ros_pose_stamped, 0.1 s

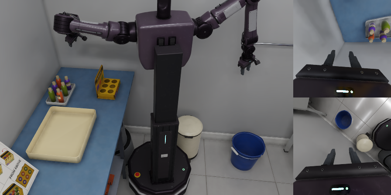R 136 -599 1042, 14 -21 -97, -45 86 -26, 44. L 461 560 1170, 53 20 -83, -74 58 -33, 44. Base. Camera -1246 249 2109, 74 -9 -66, -13 -99 -1
right_pose: {position: {x: 0.1361, y: -0.5995, z: 1.0417}, orientation: {x: -0.240, y: 0.962, z: -0.122, w: 0.044}}
right_gripper: {position: 0.0439}
left_pose: {position: {x: 0.4607, y: 0.5605, z: 1.1698}, orientation: {x: -0.455, y: 0.840, z: -0.040, w: 0.292}}
left_gripper: {position: 0.0442}
base: {forward: 0.0000, left: 0.0000, turn_left: 0.000}

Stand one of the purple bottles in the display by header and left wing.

right_pose: {position: {x: 0.1360, y: -0.5989, z: 1.0421}, orientation: {x: -0.240, y: 0.962, z: -0.122, w: 0.044}}
left_pose: {position: {x: 0.4661, y: 0.5770, z: 1.1174}, orientation: {x: -0.373, y: 0.875, z: -0.137, w: 0.275}}
base: {forward: -0.0003, left: -0.0001, turn_left: 0.000}
